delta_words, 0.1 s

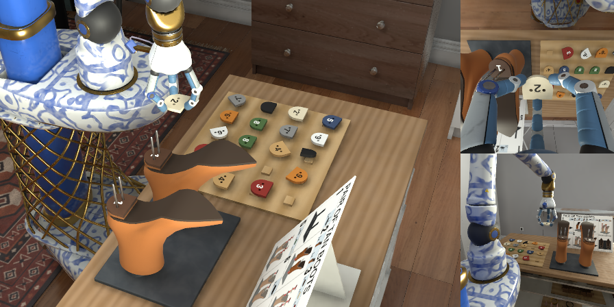R -133 824 1105, 1 100 -1, 80 0 60, 43, tips 0 -29 146, 26 15 146, -26 15 146. Base. Camera 1100, -1 66 75, 100 2 0

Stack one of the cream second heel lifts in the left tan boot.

R left 17 up 40 near 41 tipaway 0 close 14t500514495i482490492m519489492
